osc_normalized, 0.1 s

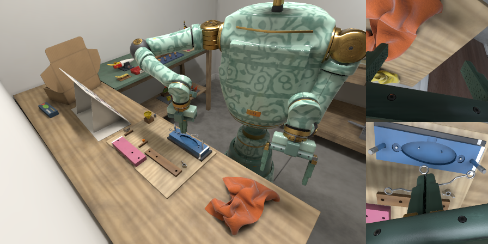R 342 -242 119, 0 0 -100, -13 99 0, 1. L 419 156 143, 42 0 -91, 0 100 0, 110. Base. Camera 891 101 677, -66 -41 -62, -48 87 -7

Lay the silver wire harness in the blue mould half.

[-0.040, 0.011, -0.036, -0.004, 0.009, -0.160, 1.00, 0.000, 0.000, 0.000, 0.000, 0.000, 0.000, -1.00, 0.000, 0.000, 0.000]
